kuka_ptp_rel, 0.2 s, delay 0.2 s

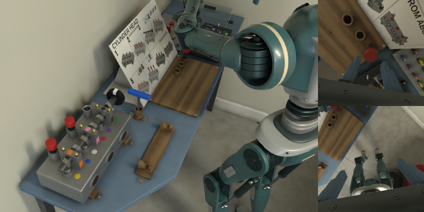R joints 120 32 -87 112 -59 97 -97, 342 -86 416, 0 0 -100, 0 -100 0, 110. L joints 70 7 -70 50 64 -90 -60, 584 69 117, 0 1 -100, 98 -18 0, 43. Torso joints 475. Base. Camera -415 815 942, 59 -37 -72, -47 -88 7

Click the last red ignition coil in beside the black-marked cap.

L: PTP_REL {A1 -0.21, A2 -0.15, A3 -0.08, A4 -0.36, A5 -0.13, A6 0.34, A7 -0.15}
